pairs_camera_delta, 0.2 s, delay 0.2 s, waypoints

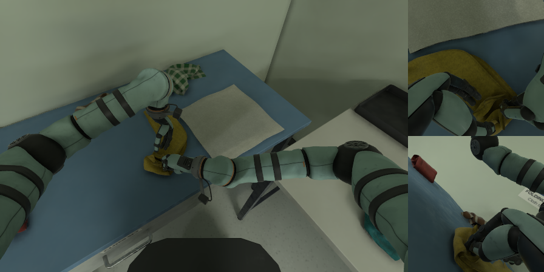R -123 99 591, -58 28 76, -74 -57 -35, 0, tips 11 41 102, 18 36 103, 3 38 104. L -135 36 586, -27 95 14, -23 8 -97, 39, tips 13 -14 104, 18 -65 105, 3 -65 105. Base. Head 0 48. Camera 1365, 0 -57 -82

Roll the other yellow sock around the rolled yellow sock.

R: position x=+0 y=+0 z=+0 rotation rx=+0.2 ry=+0.8 rz=+0.1 thumb thumb_x=+8 thumb_y=+31 thumb_z=-22 index index_x=-3 index_y=-21 index_z=-14 middle middle_x=+2 middle_y=-12 middle_z=-7 | L: position x=-7 y=-1 z=-18 rotation rx=+11.2 ry=+3.7 rz=-2.6 grip=+3 thumb thumb_x=+0 thumb_y=+1 thumb_z=+0 index index_x=+0 index_y=-1 index_z=+0 middle middle_x=+0 middle_y=-1 middle_z=+0 | base forward=+0 left=+0 turn_left=+0.0 | head pan=-0.5 tilt=-0.1
